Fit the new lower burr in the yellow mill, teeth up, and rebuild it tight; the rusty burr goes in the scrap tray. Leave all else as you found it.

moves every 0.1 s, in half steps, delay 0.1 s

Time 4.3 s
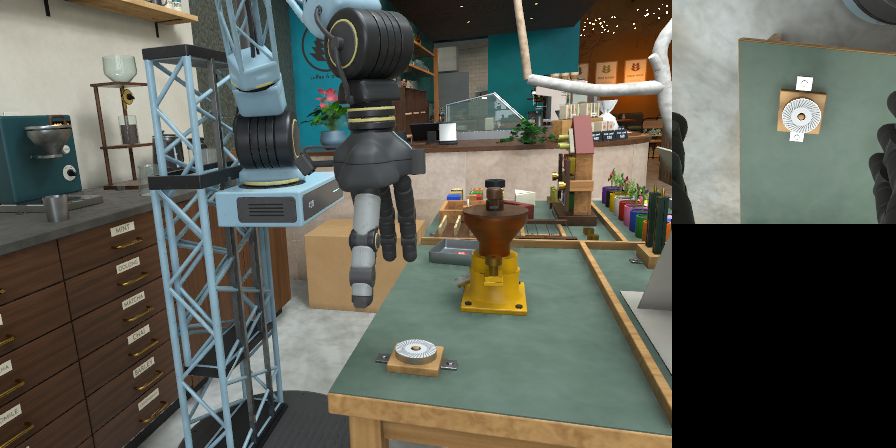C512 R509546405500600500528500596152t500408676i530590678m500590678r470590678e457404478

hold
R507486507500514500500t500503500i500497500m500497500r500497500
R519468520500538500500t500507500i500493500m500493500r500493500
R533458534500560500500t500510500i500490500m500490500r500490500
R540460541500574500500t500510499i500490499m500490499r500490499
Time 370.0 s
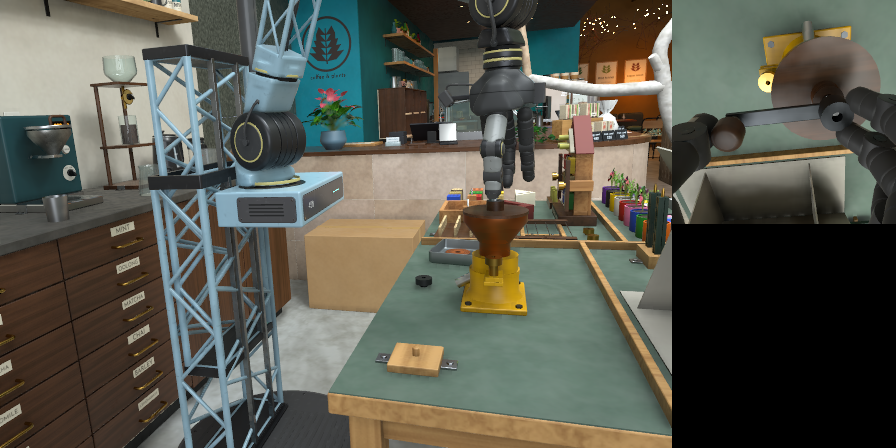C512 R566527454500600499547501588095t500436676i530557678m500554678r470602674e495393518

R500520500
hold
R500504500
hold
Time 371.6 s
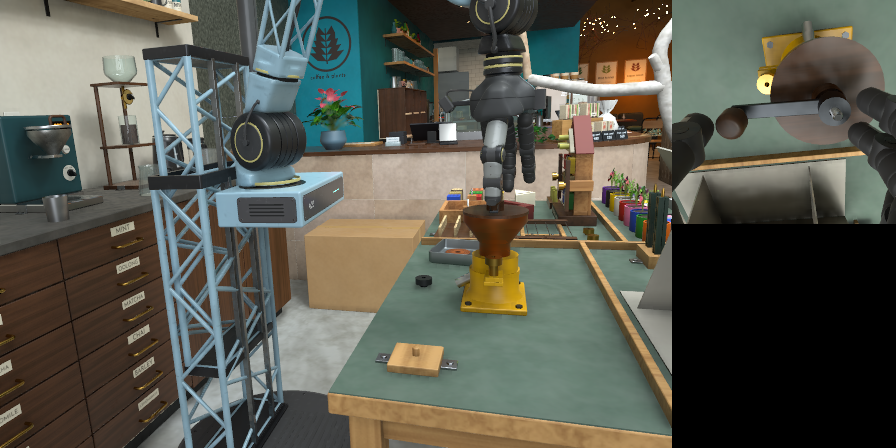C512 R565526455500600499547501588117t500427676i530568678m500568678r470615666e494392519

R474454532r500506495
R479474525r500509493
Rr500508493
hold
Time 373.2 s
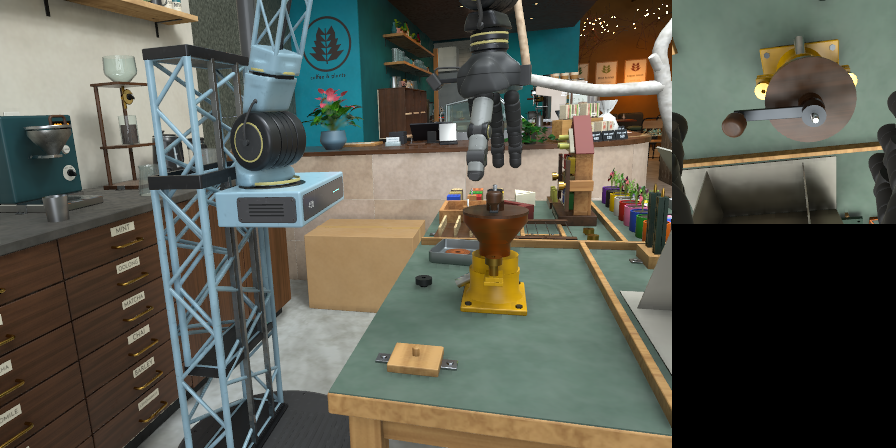C512 R562520459500600499547501588152t500408676i530590678m500590678r470590678e488390524

R488522514500498500500t500509500i500492500m500492500r500492500
R481536523500494500500t500510500i500490500m500490500r500490500
R478546527502492500500t500510500i500490500m500490500r500490500
R472554532502490500500t500509500i500490500m500490500r500490500
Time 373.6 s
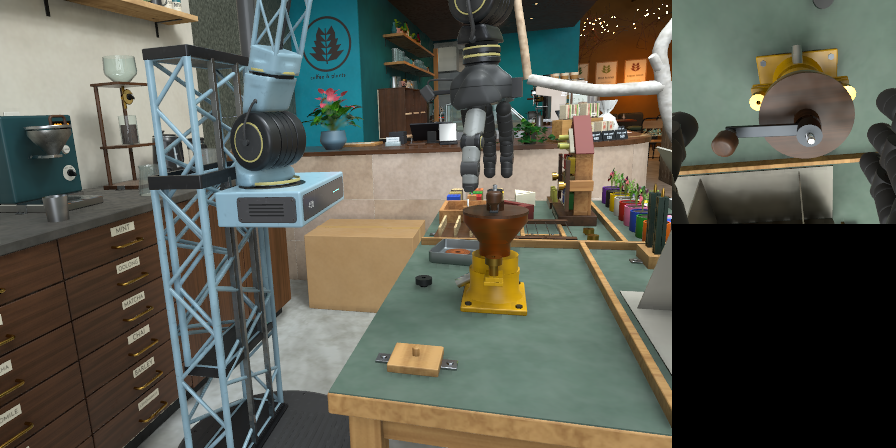C512 R558527463500600500544500590136t500419676i530578679m500578679r470578679e487389524

R469560537502488500500t500507499i500490499m500490499r500490499
R467560539502486498500t500506499i500489499m500490499r500490499
R467560539502486498500t500506500i500489500m500490500r500489500
R465560539502486500500t500507500i500490500m500490500r500489500
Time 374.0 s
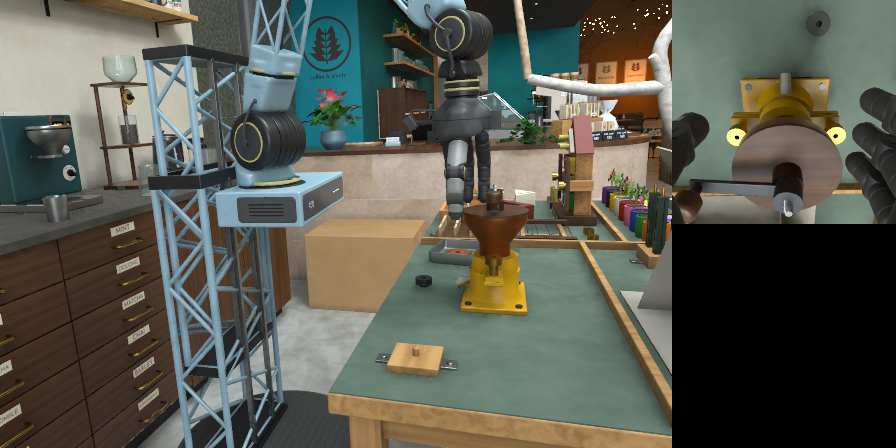C512 R551540471501600501535499594115t500427676i530565678m500566678r470565678e488390523

R465560539502484500500t500508500i500489500m500489500r500489500
R467560539502484500500t500509500i500489500m500488500r500489500
R469562539504486499500t500509500i500488500m500488500r500489500
R471564536504486499500t500510500i500488500m500488500r500488500
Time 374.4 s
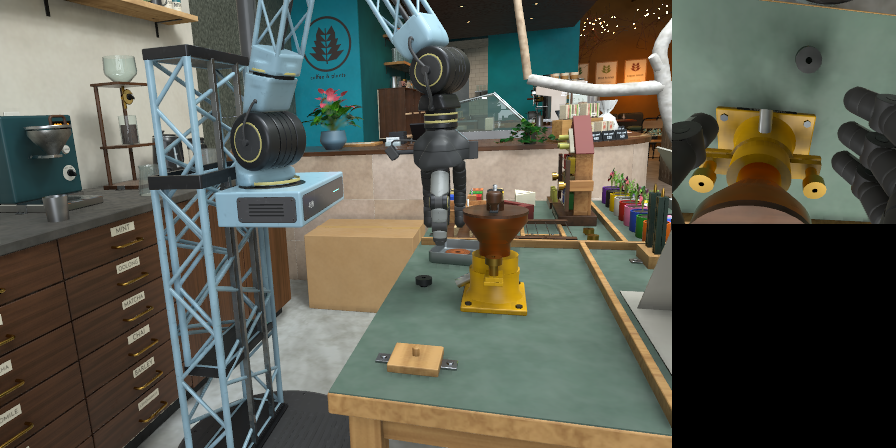C512 R545551479500600502525498597096t500435676i530554678m500554678r470554678e489390522

R470562532502486500500t500510500i500488500m500488500r500488500
R474558530502488500500t500510500i500488500m500488500r500488500
R479552525502492500500t500510500i500490500m500489500r500489500
R486544516500496500500t500510500i500495500m500495500r500495500e531514479
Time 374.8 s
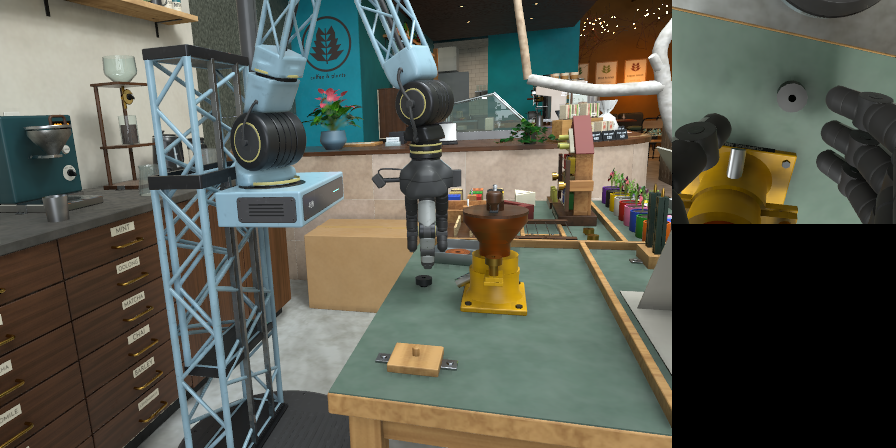C512 R539564485500600504516496599071t500445676i530539678m500540678r470540678e494393516

R491536509500496500500t500511500i500496500m500496500r500496500e528514484
R497522505t500511500e517510490
Rt500507500i500499500m500499500r500499500e503504495
Rt500503499i500497500m500497500r500497500
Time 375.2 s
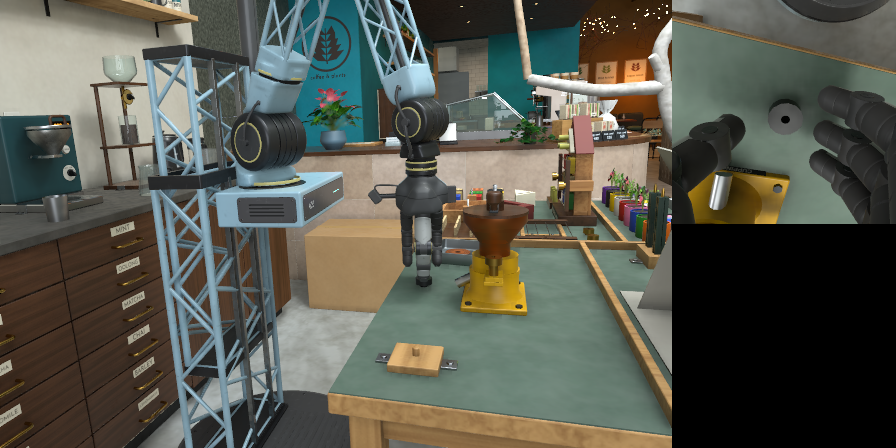C512 R538571487500600504514496599053t500458676i530534678m500535678r470535678e500396513

Rt500502500i500499500m500499500r500499500
R500502500t500504500
R500516502t500504500i500499500m500499500r500499500
R503532504t500508498i500497499m500497499r500497499
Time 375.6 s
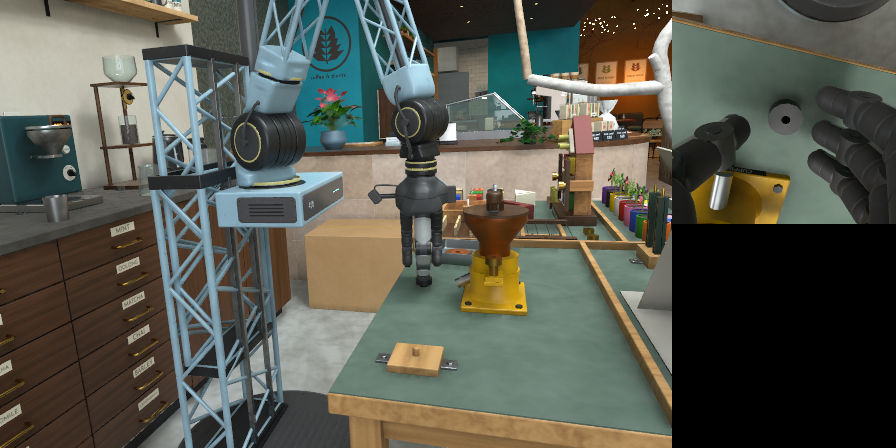C512 R538571487500600504514496599049t500461676i530533678m500533678r470533678e500396512

R503536504t500502500i500501500m500501500r500501500
R500530502t500501500
R498516500
hold
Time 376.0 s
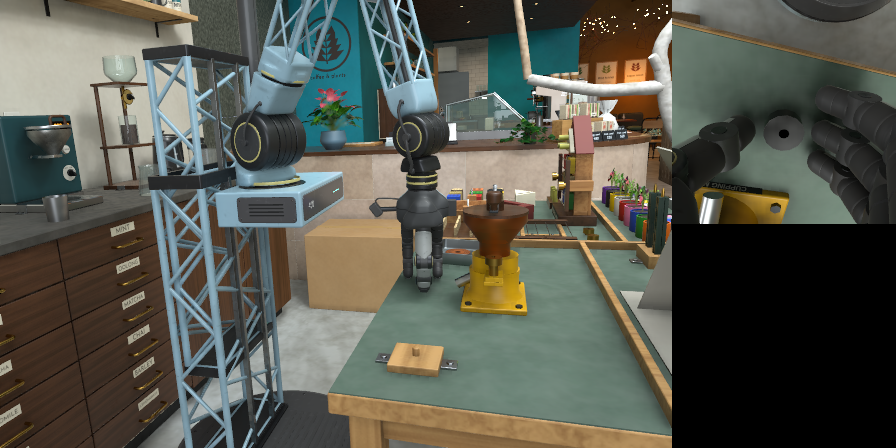C512 R538578488500600504514496599046t500464675i530533678m500534678r470533678e505400508

hold
Rt500501500i500499500m500498500r500499500
R500504502t500504500i500495500m500495500r500495500
Rt500508500i500492500m500492500r500492500
Rt500511500i500489500m500490500r500489500
Rt500511500i500495500m500495500r500495500
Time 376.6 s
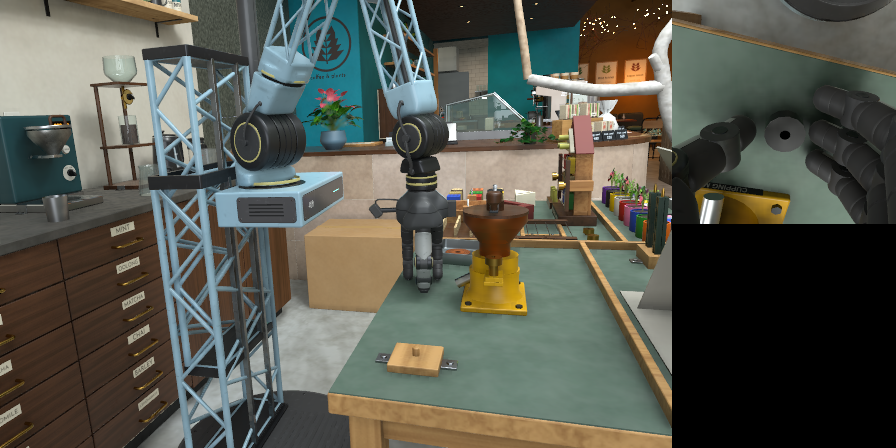C512 R538578488500600504514496599040t500466675i530530678m500530678r470530678e506400508

Rt500504500i500495500m500495500r500495500
Ri500499500m500498500r500499500
Rt500508497i500496499m500494498r500496499
R500502500t500516494i500493497m500490496r500493497
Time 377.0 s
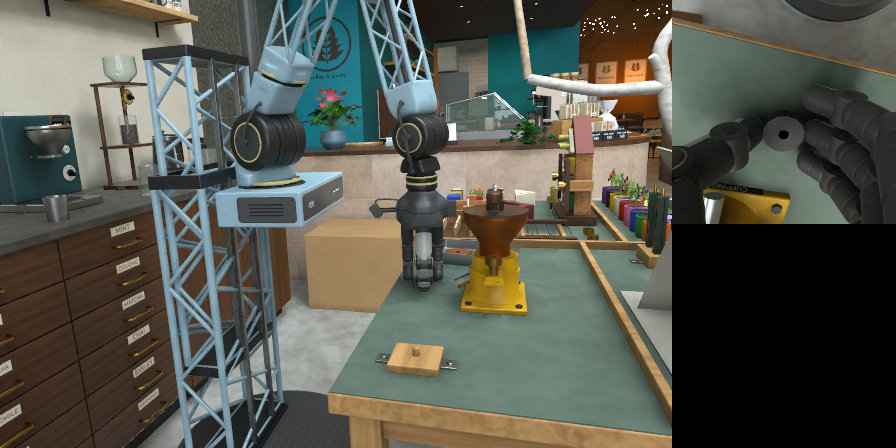C512 R538578488500600503514497599030t500472676i530523678m500525679r470523678e506400508

R500500500t500518493i500492497m500489496r500492497
R500496500t500516495i500493498m500487496r500493498
R500488500t500513496m500483495
R500464500500496500500m500481495r500497500
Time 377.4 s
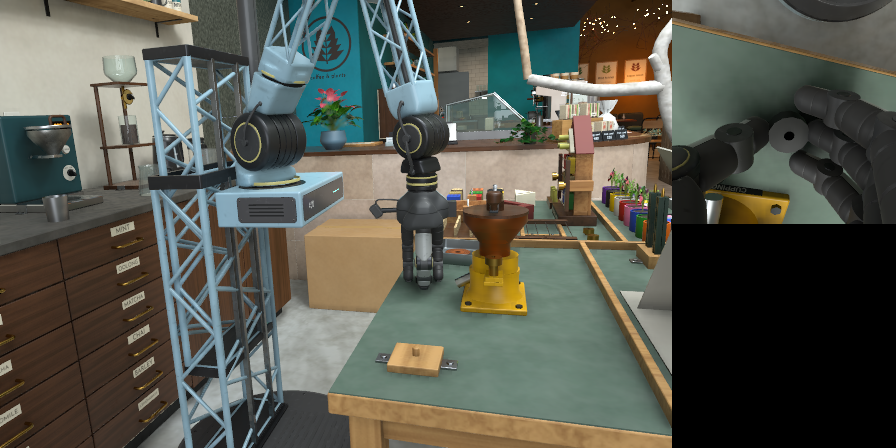C512 R538578488500600504514496599027t500478673i530515675m500529679r470515675e505400508

R502436500500492500500i500498500m500479494r500498500
R504406497500486498500
R509390493500480500500
R516386488500476500500
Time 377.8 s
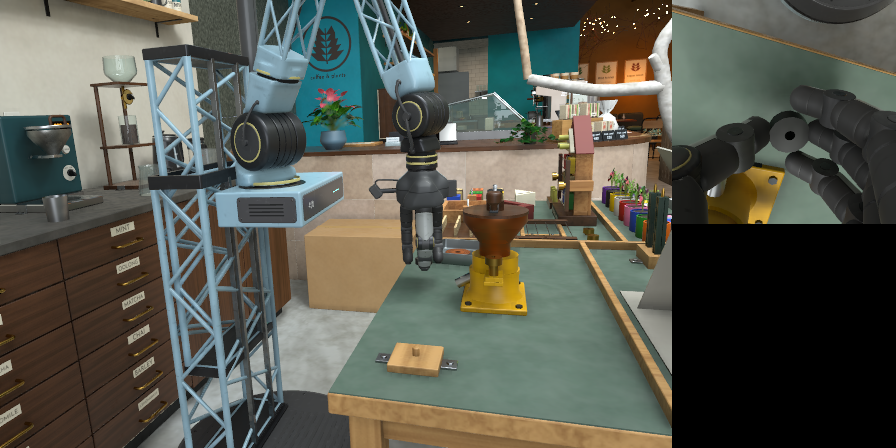C512 R539562487501600504507496600027t500478674i530513675m500528679r470513675e490391520

R524386483502472500500
R535390475502470502500
R544396466500470502500
R558410454500470502500
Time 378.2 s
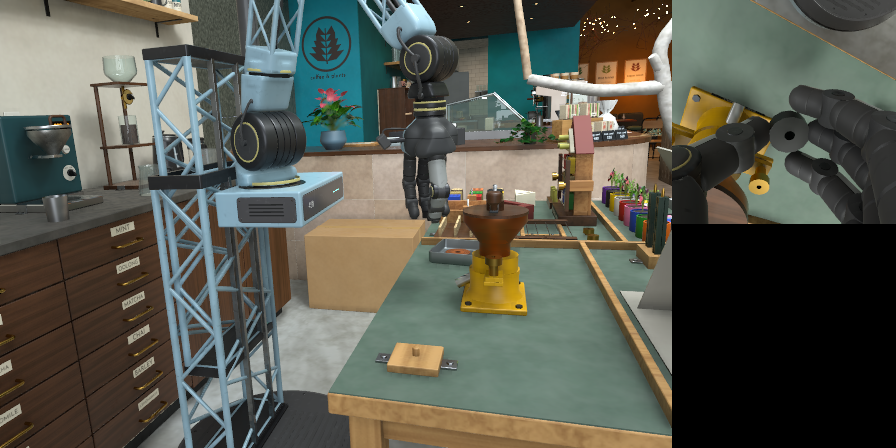C512 R543541484500600504489496599027t500478674i530512675m500528679r470512675e480387528

R569424446500472500500
R578444439500476500500
R578462439500480500500
R566486448500484500500
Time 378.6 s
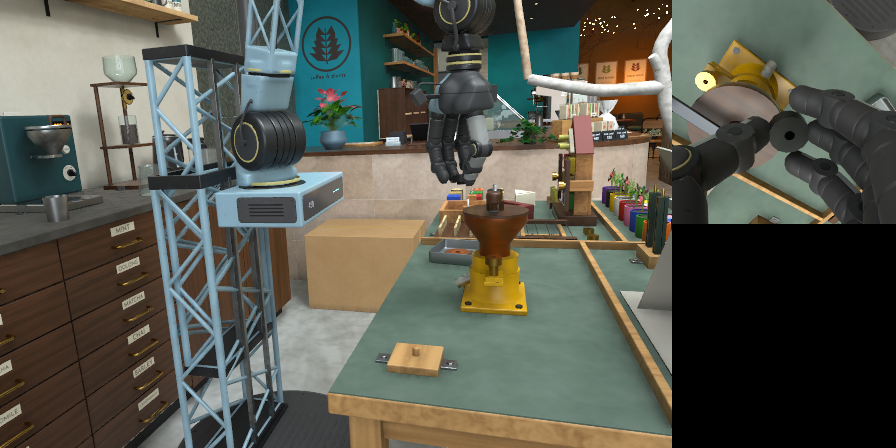C512 R559523472498600504467496594027t500478674i530512675m500528679r470512675e484389523

R545502463500490500500t500511497
R524506483
hold
hold
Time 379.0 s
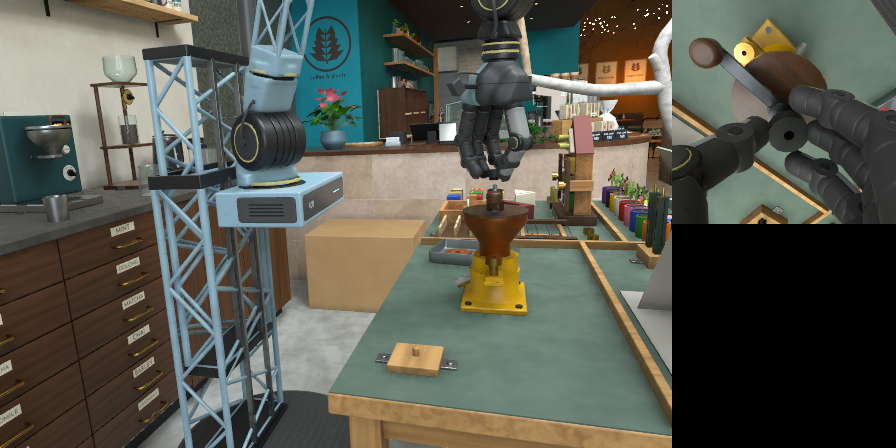C512 R567523465498600504462495592027t500477675i530512675m500528679r470512675e489391518

Rt500510497i500500501m500483495
R500502498t500508498i500501501m500484496r500501501e505498505
R499504496506500501500t500507498i500502501m500485496
R501506494510500503500t500507498r500502501
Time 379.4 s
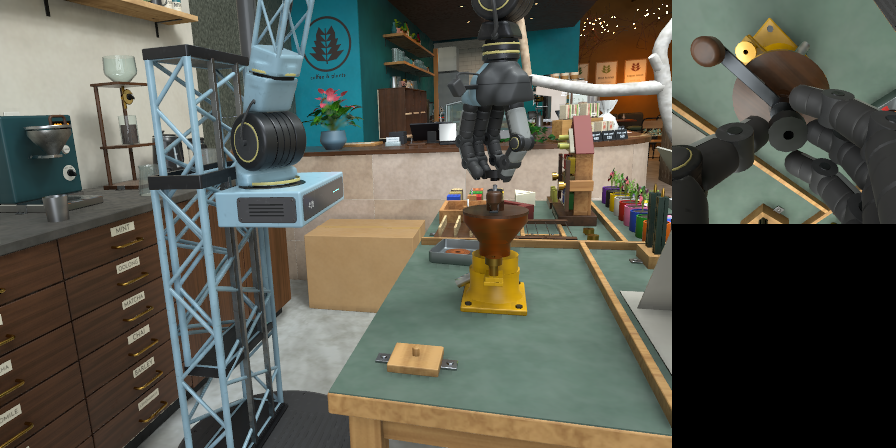C512 R567523465498600504462495592027t500477675i530513676m500527679r470513675e490391518

R501514492508500501500t500506499i500502501m500486497r500502501
R500520498t500504499i500502501m500487497r500503501
R500514502t500504499i500502501
Rt500503499i500503501m500489497r500502501
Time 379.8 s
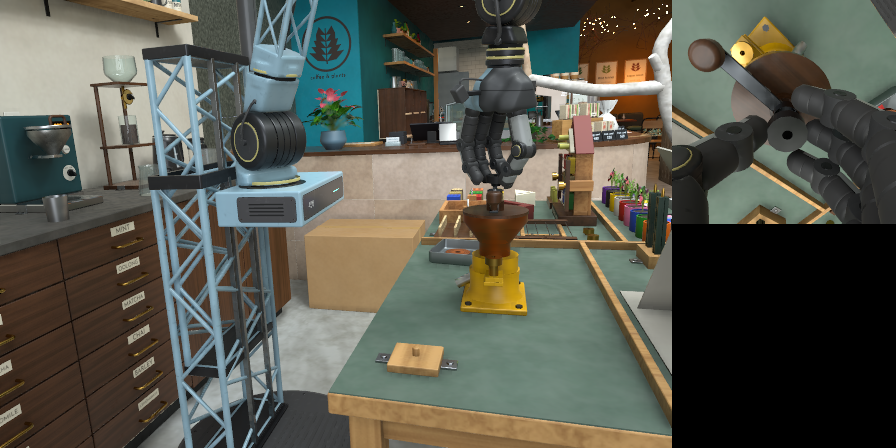C512 R567526464497600509461490592028t500476676i530515676m500527679r470515676e492392516

Rt500502499m500490497r500502500
Ri500503500m500490497
R502502500t500501499i500502500r500502500
R500502502494500499500t500503499i500501500m500488496r500501500
R499504504490502497500t500506499i500498500m500486496r500498500
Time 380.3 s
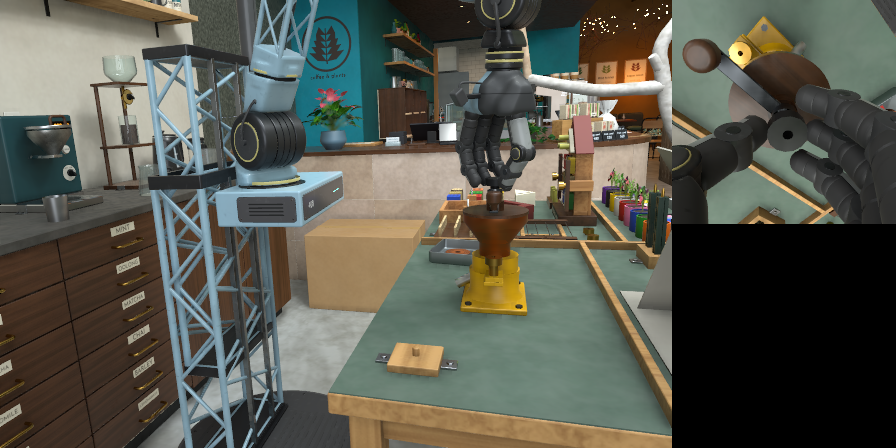C512 R567527465497600509461491592028t500475675i530518677m500527679r470518677e492392516

R499504504492508497500t500511497i500495499m500483495r500496499
R500504502496518499500t500516495i500494498m500483495r500494498
R500504500498544500500t500515495
R498502500500572500500t500512496i500499499m500486496r500498500
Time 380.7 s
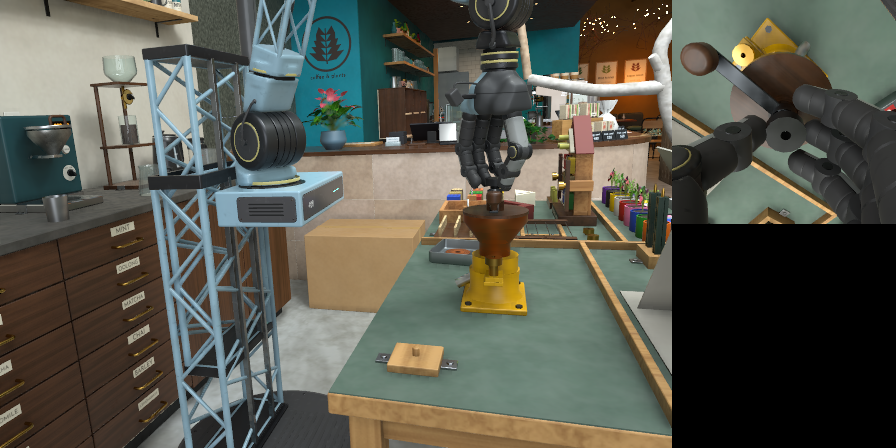C512 R567527465499600504467496594027t500475676i530514676m500526678r470514676e491391518

R498504502500586500500t500509497i500501501m500487497r500501501
R498504502500588500500t500507498i500503501m500488497r500503501
R498502502500588500500t500505498i500503501m500489497r500503501
R500504502500588500500t500504499i500503501r500503501
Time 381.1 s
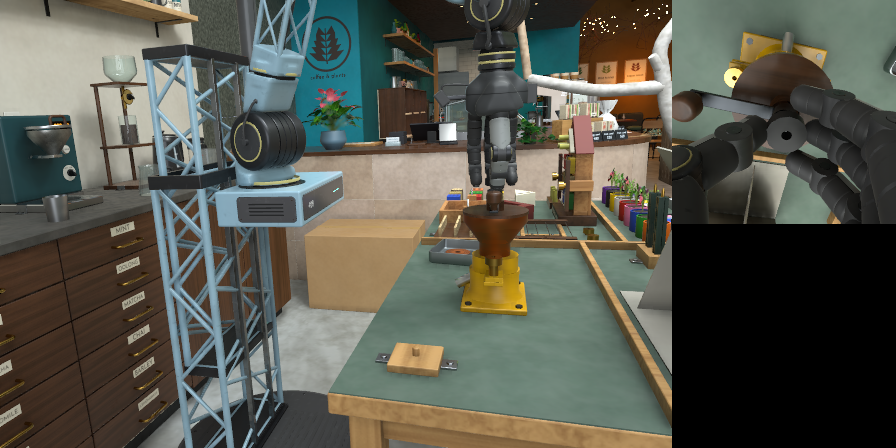C512 R566527465502600504531496595027t500475676i530514676m500526679r470514676e491391521

R500504502500590500500t500504499m500490498
R500502502500590500500t500506498i500501500m500488497
R498502500500586500500t500508498i500499500m500487497r500499500
R498504500500584500500
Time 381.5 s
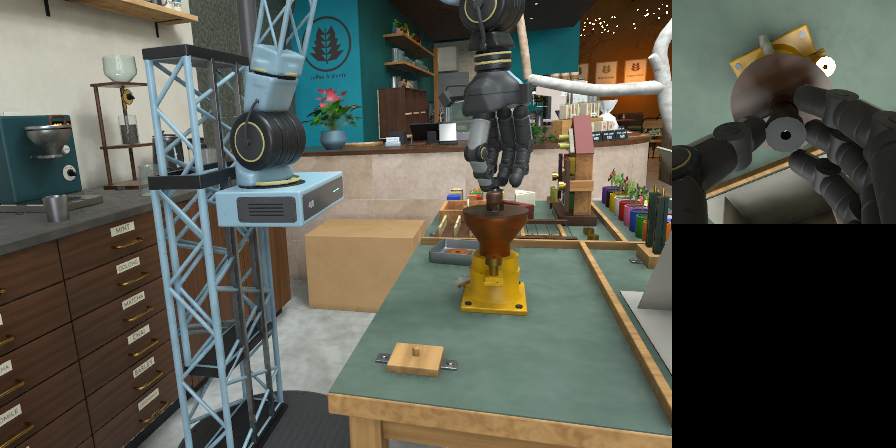C512 R566527465504600502582496557028t500474676i530516677m500526679r470516677e491390524

R500504502500584500500
R500502502500586500500t500507498m500489497
R500502502500586500500t500506498i500501500r500501500
R500504500500584500500t500505498m500490497r500502500
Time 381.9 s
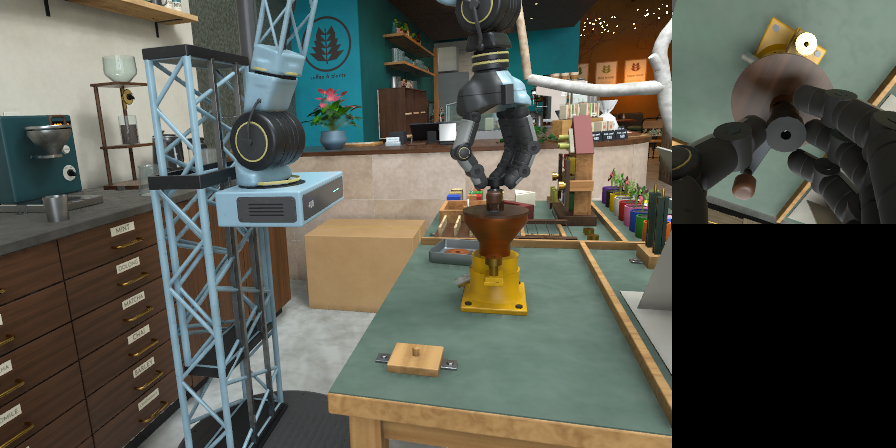C512 R566527466504600500600496499028t500475676i530515677m500526679r470515677e492390527

R500504500500584500500t500504499
R500502502500584500500t500505499m500488497
R500502502500584500500t500509498i500499500m500487497r500499500
R500504500500584500500t500511496i500498499m500486496r500497499
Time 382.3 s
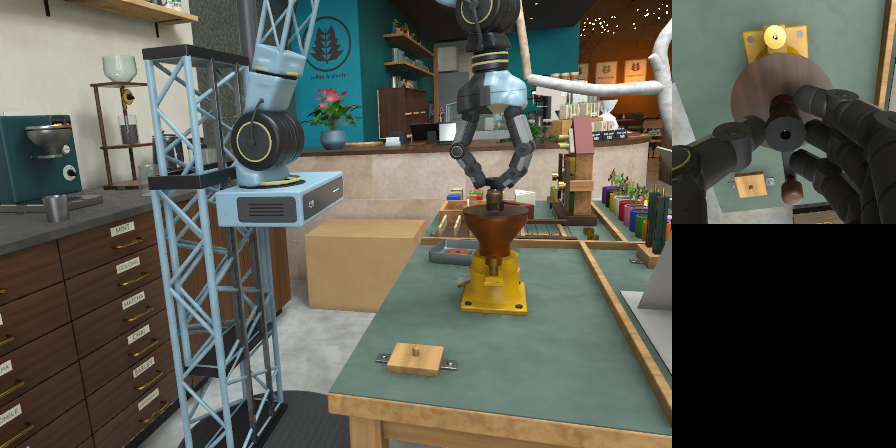C512 R566527466504600498585496448028t500474676i530516677m500525679r470517677e493390529

R500502500500586500500t500510497
R500502500500586500500m500488497r500499500
R500502500500584500500t500508498i500501500
R502502500500584500500t500507498
